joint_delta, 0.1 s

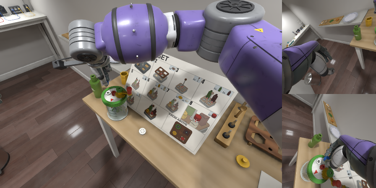R joints 107 13 -97 95 57 -84 80, 507 41 1098, 0 -13 -99, 100 5 0, 10, tips 15 32 124, 24 57 126, 6 58 124, -11 44 55. L joints 123 89 -100 130 70 -73 48, 392 333 1153, 0 0 -100, -100 -9 0, 28, tips 15 -25 124, 24 -68 125, 6 -68 125, -10 -41 66. Torso joints 521. Base. Head -12 46. Camera 105 -16 1418, 68 -14 -72, -21 -98 0

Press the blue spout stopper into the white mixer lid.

R473494486493470516512490t504523492i496486494m500489495r500500500 L500501500499501501499501t500500500i501500500m500500500r500500500 B500500500
